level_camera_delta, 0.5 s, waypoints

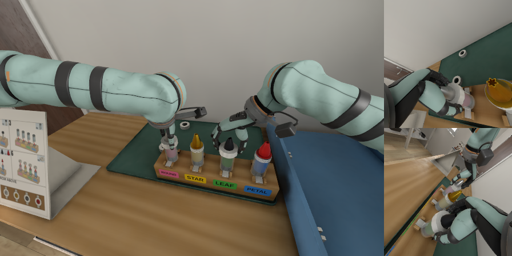R 83 270 283, 1 100 0, -92 1 40, 44, tips 12 10 105, 18 67 105, 3 66 105. L -87 269 327, 0 100 0, 38 0 -93, 44, tips 13 -10 105, 18 -67 105, 3 -66 105. Base. Head 14 21. Camera 1275, -4 57 82, 100 6 0

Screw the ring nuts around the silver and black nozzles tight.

R500501499500623500485t502514498i500491499m500494499 L499501500500624499485t500485498i499509499m500506499 B500500500 E500500
